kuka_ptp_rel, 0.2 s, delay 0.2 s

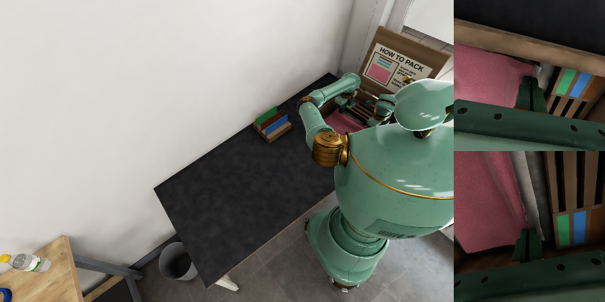R joints 94 14 -114 99 -120 79 19, 417 -30 54, 0 0 -100, 71 -70 0, 2. L joints 76 18 -82 68 103 -101 -54, 553 109 53, -2 0 -100, 71 -71 -1, 2. Torso joints 332. Base. Camera -445 364 1203, 50 25 -83, 18 -97 -19

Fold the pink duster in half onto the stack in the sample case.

R: PTP_REL {A1 -0.09, A2 0.09, A3 0.00, A4 -0.18, A5 0.16, A6 -0.09, A7 -0.29}
R: GRIP(19.8)
L: PTP_REL {A1 -0.07, A2 -0.32, A3 0.03, A4 -0.54, A5 -0.17, A6 0.21, A7 -0.19}
L: GRIP(20.4)
